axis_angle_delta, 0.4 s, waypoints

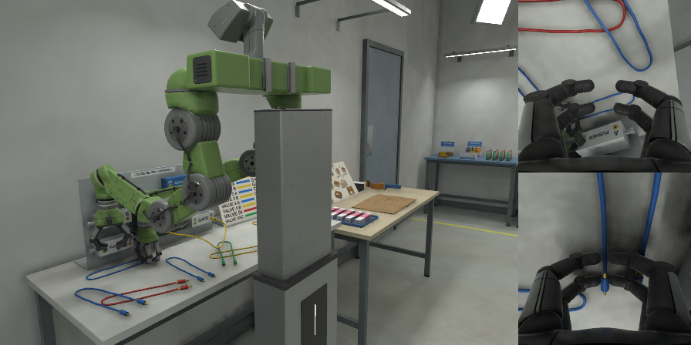R 562 75 -1, 0 -1 -100, 100 -7 0, 9, tips 19 -12 131, 18 13 130, -18 13 131, -18 -14 131. L 484 257 130, 0 0 -100, 47 88 0, 26, tips 19 21 130, 18 -21 130, -18 -21 131, -18 21 131. Base. Camera -669 804 578, 65 -75 -16, -76 -65 -2

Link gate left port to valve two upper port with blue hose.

right position: 0.0 0.0 0.0; rotation: 0.58 -0.76 0.29 0.1; gripper: 0.0; thumb: 0.0 0.6 0.0; index: 0.0 -0.8 0.0; middle: 0.0 0.0 -0.1; ring: 0.0 0.0 -0.1
left position: 0.0 0.0 0.0; thumb: 0.0 0.0 0.0; index: 0.0 0.0 0.0; middle: 0.0 0.1 0.0; ring: 0.0 0.0 0.0
base: 0.0 0.0 0.0
